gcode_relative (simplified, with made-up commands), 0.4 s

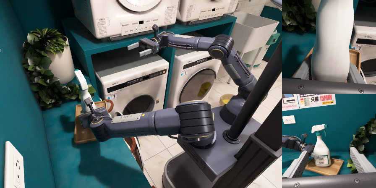R 466 312 1158, -18 98 0, 98 18 0, 85. L 348 620 981, 91 0 -42, 0 -100 0, 56. Camera -231 692 1547, 65 -39 -65, -51 -86 1

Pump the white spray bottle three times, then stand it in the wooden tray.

T1 G91 G1 X-0.2 Y-0.5 Z0.2
T2 G91 G1 X0.2 Y0.0 Z-8.4 A0.0 B0.0 C0.0 S51.4
